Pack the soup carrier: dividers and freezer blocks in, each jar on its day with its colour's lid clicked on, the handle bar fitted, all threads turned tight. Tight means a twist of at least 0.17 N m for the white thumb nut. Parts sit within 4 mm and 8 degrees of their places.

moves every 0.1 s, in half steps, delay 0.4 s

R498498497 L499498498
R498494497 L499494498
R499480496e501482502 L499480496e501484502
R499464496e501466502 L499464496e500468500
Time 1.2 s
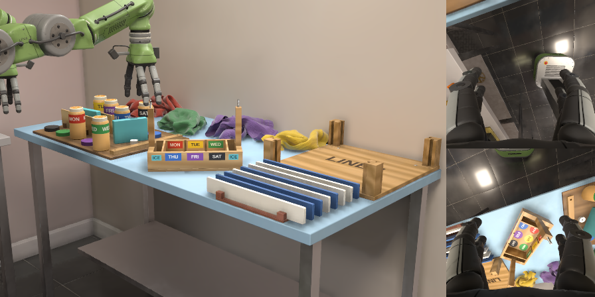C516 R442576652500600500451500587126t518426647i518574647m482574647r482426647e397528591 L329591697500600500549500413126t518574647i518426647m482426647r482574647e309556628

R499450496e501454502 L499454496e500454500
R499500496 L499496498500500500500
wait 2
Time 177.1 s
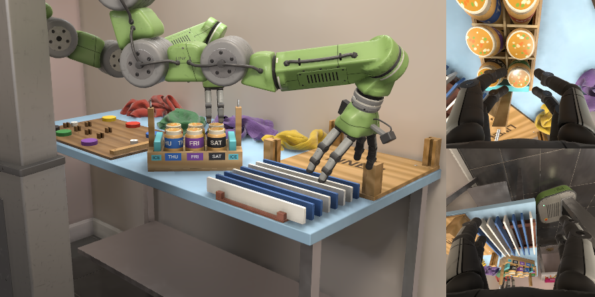C516 R563594547479594528421500439126t518426647i518574647m482574647r482426647e501537549 L491597685502600499496501600045t518530647i518469646m482469647r482530646e423549649

L403504549
L403508549501498502500
L403510547501498502500
L403514547
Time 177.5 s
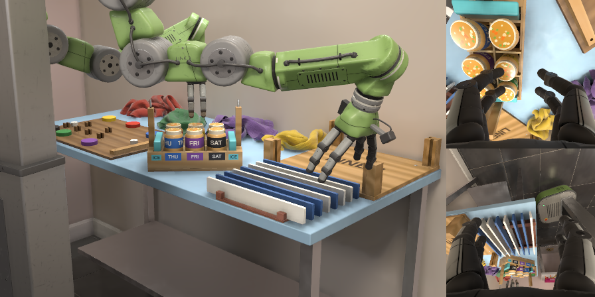C516 R563594548479594528421500439126t518426647i518574647m482574647r482426647e501537549 L475595693502600500495501600055t518536646i518464646m482464646r482535646e415553650

L403514547500498503500
L403516547500496503500
L403516547
L405516545501498502500
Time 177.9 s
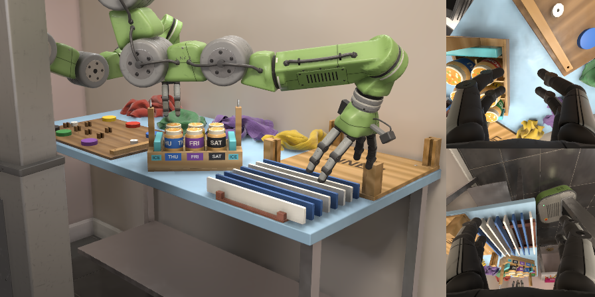C516 R563594547479594528421500439126t518426647i518574647m482574647r482426647e501537549 L452597705502600499493501600056t518536646i518464646m482464646r482536646e400558653

L404516544501498502500
L404518544
L405518545501498502500
L403518547501496502500
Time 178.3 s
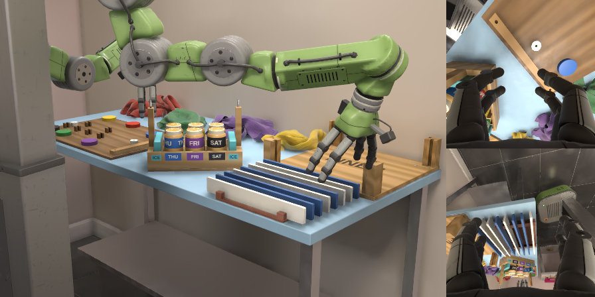C516 R563594548479594528421500439126t518426647i518574647m482574647r482426647e501537549 L432601716501600499491501600056t518536646i518464646m482464646r482536646e390560654

L403518547
L405518545500498500500
L405520545
L406520547503498500500
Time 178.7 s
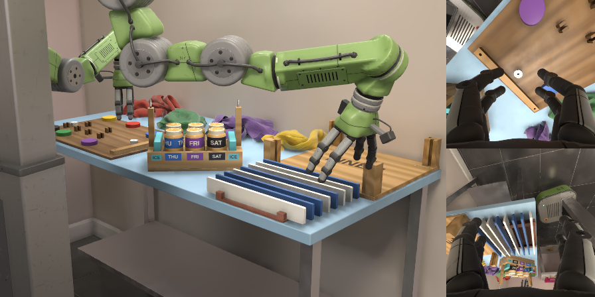C516 R563594547479594528421500439126t518426647i518574647m482574647r482426647e501538549 L411605726501600499489501599056t518536646i518464646m482464646r482536646e382561657

L406522547503496500500
L406522547
L406522547501498502500
L406522547501498502500
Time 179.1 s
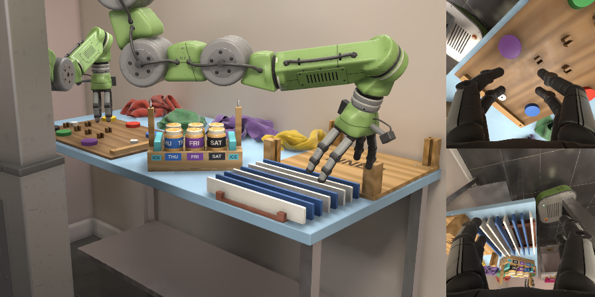C516 R562594548479594528421500439126t518426647i518574647m482574647r482426647e501538549 L391609736501600499487501599056t518536646i518464646m482464646r482536646e375561662

L409524548501498502500
L418524543
L429520538503498500500
L446514528
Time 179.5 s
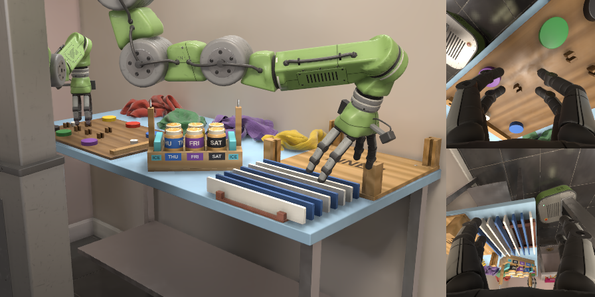C516 R562594548479594528421500439126t518426647i518574647m482574647r482426647e501538549 L373614745501600499486501599056t518536646i518464646m482464646r482536646e370560668

L465510520
L484504509
L496500501
hold
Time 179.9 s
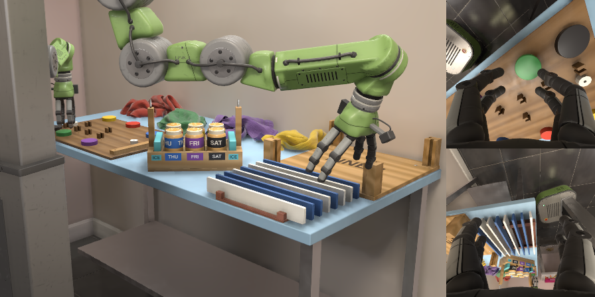C516 R562594548479594528421500439126t518426647i518574647m482574647r482426647e501537549 L355619755501600499484501599056t518536646i518464646m482464646r482536646e361554678

hold
hold
hold
L502500499
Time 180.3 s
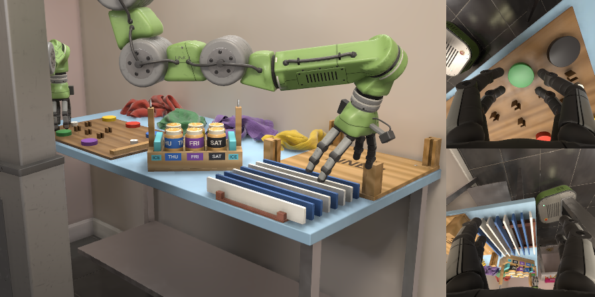C516 R562594548479594528421500439126t518426647i518574647m482574647r482426647e501538549 L353620756500600500484500599056t518536646i518464646m482464646r482536646e360553679

hold
hold
hold
L499506498
L500514500
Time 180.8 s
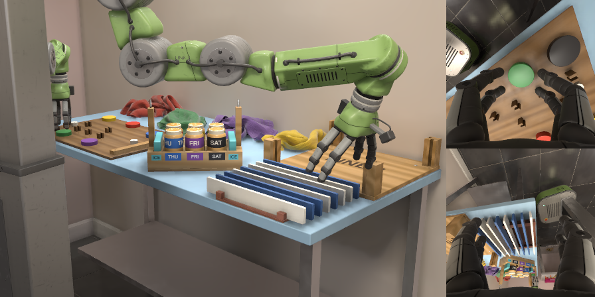C516 R562594548479594528421500439126t518426647i518574647m482574647r482426647e501538549 L354620756500600500484500599056t518536646i518464646m482464646r482536646e361553679

L500522500
L499526498
L499524498
L499518498
hold
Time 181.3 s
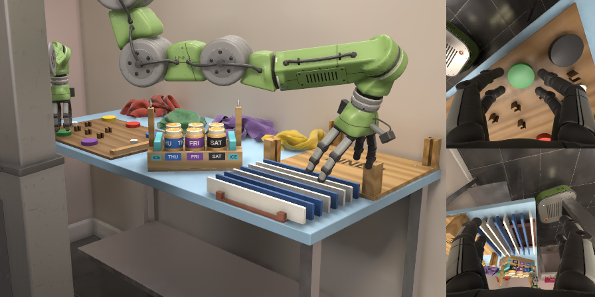C516 R562594548479594528421500439126t518426647i518574647m482574647r482426647e501538549 L354623756500600500484500599056t518536646i518464646m482464646r482536646e361553680

hold
Lt500497500i500503500m500503500r500498500
Lt500495500i500505500m500505500r500495500
hold
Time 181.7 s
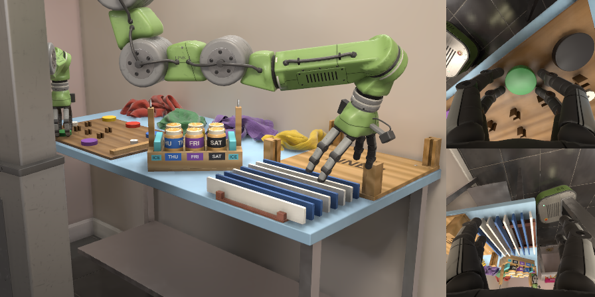C516 R562594548479594528421500439126t518426647i518574647m482574647r482426647e501538549 L354627756500600500484500599056t518536646i518464646m482464646r482536646e361553680

Lt500495500i500505500m500505500r500495500
Lt500495500i500505500m500505500r500495500
Lt500495500i500505500r500495500
Lt501500500i500505500m500505500r500495500
Lt500494498i500508498m500508498r500492498
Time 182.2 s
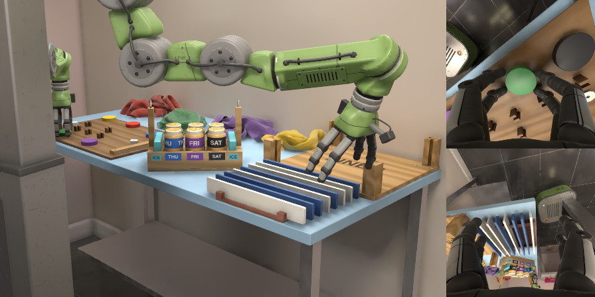C516 R562594548479594528421500439126t518426647i518574647m482574647r482426647e501538549 L354627756500600500484500599048t518531647i518468646m482468646r482532646e361553680

Lt500480494i500528491m500527491r500474491
Lt500468486i500543479m500542479r500458479
Lt500465484i500547475m500546475r500454475
hold
Lm500544476r500457476
